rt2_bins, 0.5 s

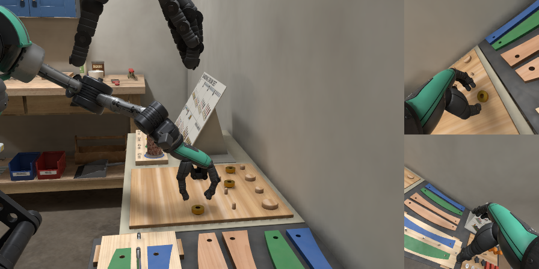R 418 -385 414, 0 0 -100, 100 0 0, 96, tips 15 -12 123, 21 106 124, 4 106 125, -13 107 122, -28 104 102. L 535 53 47, 1 2 -100, -99 -10 -1, 39, tips 15 -19 125, 24 -74 125, 6 -73 125, -10 -40 66, -21 -39 59. Base. Camera 439 -808 445, 12 95 -27, 99 -12 1

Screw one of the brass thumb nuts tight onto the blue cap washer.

0 128 128 128 128 128 128 0 128 128 128 128 128 128 128 128 128 128 128 128 128 128 128 130 123 124 128 128 128 153 128 129 128 128 127 129 128 128 128 128 128 129 128 127 128 128 128 128
